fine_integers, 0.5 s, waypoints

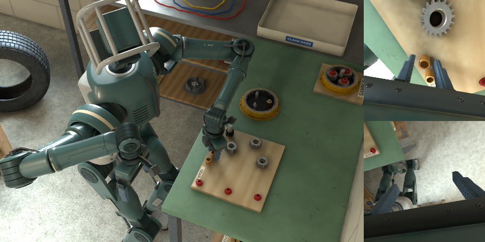R 260 -325 335, 0 0 -100, 0 -100 0, 110. L 348 78 36, 0 1 -100, 78 -62 0, 38. Base. Camera 730 -944 1500, -29 58 -76, 90 43 -2
25997,-32524,33520,-31413,-2,-6,11000,34758,7779,3560,-28255,-13591,-87,3768,0,0,0

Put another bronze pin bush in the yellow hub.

26002,-32515,33519,-31408,-6,-9,11000,34763,7782,3597,-28254,-13599,-96,968,-4,15,1
